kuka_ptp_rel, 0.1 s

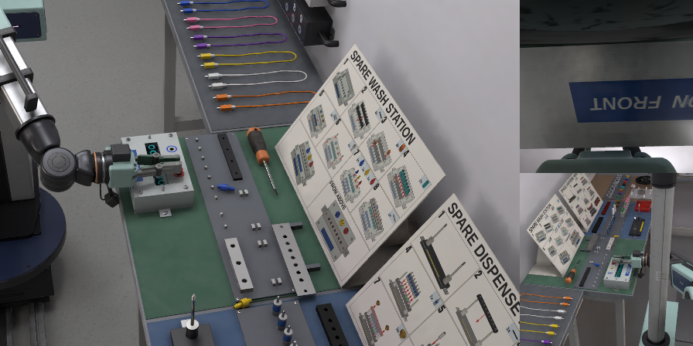R joints -22 66 77 77 95 -68 66, 568 441 74, -1 100 -8, -100 -1 0, 8. Torso joints 699. Base. Camera 1760 216 1137, -71 25 -66, 25 96 9

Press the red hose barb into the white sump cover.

PTP_REL {A1 0.00, A2 -0.28, A3 0.7, A4 0.7, A5 0.38, A6 -0.09, A7 -0.42}
GRIP(0.4)
